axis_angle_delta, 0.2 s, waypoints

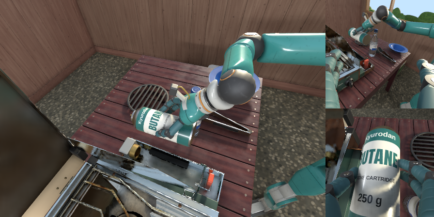R 609 -327 211, 61 -36 -71, -51 -86 0, 65, tips 0 -43 145, 12 38 146, -12 41 147. L 475 128 311, -4 -99 -14, -99 2 15, 126, tips 0 75 145, 12 -74 147, -12 -74 147. Camera 671 -32 624, -14 -63 -76, -96 28 -6

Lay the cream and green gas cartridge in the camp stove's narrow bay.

right position: -2.0 3.5 -1.5; rotation: 0.50 0.85 -0.18 0.2; gripper: 5.2; thumb: 0.0 3.3 -0.9; index: 0.0 -2.6 -0.6; middle: 0.0 -2.8 -0.6
left position: 0.0 0.0 0.1; rotation: -0.15 -0.96 -0.24 0.1
